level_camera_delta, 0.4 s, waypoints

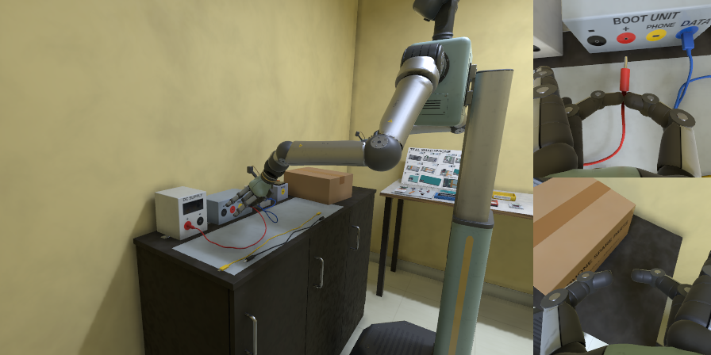R 464 209 1623, -75 61 24, 15 -21 97, 21, tips 0 -20 129, 23 102 129, 0 18 131, -23 103 129. L -65 329 1061, -47 81 35, 69 9 72, 0, tips 0 11 129, 23 -89 140, 0 -6 131, -23 -78 145. Base. Camera 1270, 0 20 98, 100 -1 0

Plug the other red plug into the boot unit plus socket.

R500500501500500500501t500500500i500500500m500499500r500500500 L482534527500482499500t500485489i500500500m500523481r500500500 B500500500
